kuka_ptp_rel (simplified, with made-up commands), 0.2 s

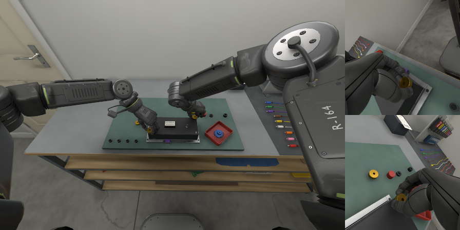R joints 111 7 -133 93 87 -79 145, 535 -99 91, 1 1 -100, 43 -90 0, 14, tips 17 27 103, 20 51 105, 6 57 106, -9 36 47, -18 35 43. L joints 94 42 -110 98 127 -56 -74, 457 100 91, 1 1 -100, 39 92 1, 19, tips 14 -25 104, 19 -56 106, 5 -56 105, -8 -36 47, -18 -35 43. Torso joints 741. Base. Head 0 49. Camera 136 1 558, 66 0 -75, 0 -100 0

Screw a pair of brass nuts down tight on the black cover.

R: PTP_REL {A1 1.19, A2 -4.42, A3 -4.40, A4 -5.72, A5 10.66, A6 0.17, A7 3.43}
R: GRIP(0.6)
R: SET_thumb({thumb_x -1.0, thumb_y 0.4, thumb_z 0.1})
R: SET_middle({middle_x -0.1, middle_y -1.4, middle_z 0.0})
L: PTP_REL {A1 -0.62, A2 -3.39, A3 1.01, A4 -4.03, A5 0.81, A6 -7.68, A7 -9.14}
L: GRIP(3.7)
